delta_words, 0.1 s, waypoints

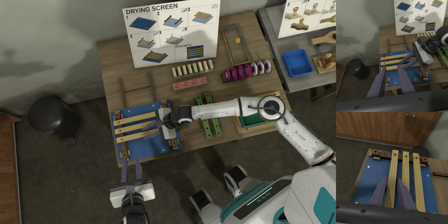R -106 1075 176, -64 75 -15, -23 0 97, 30. L -135 865 42, -16 68 71, 98 0 22, 31. Base. Camera 1921, -1 97 25, 100 1 0

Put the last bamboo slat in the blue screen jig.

R right 8 up 51 away 2 tipaway 0 L right 0 tipaway 0 B500500500
